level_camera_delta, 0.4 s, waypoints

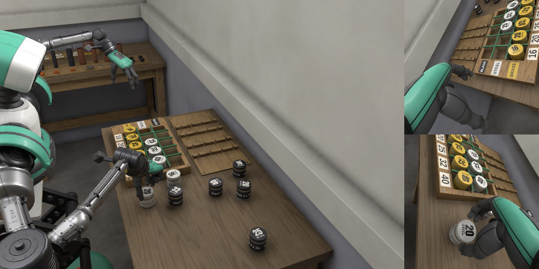R -181 716 812, -1 100 0, 25 1 97, 52, tips 15 13 124, 23 80 125, 6 80 125, -10 40 66, -22 39 59. L -342 601 1361, -1 100 -1, -91 -1 41, 93, tips 15 7 124, 24 -101 126, 7 -101 125, -10 -40 66, -21 -39 60. Base. Camera 1642, 0 54 84, 100 1 0

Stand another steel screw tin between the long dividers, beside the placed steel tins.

R499508500500500500487t500507500i500493500m500492500r500500500l500499500 L500500500t500500500i500500500m500499499r500500500l500500500 B500500500
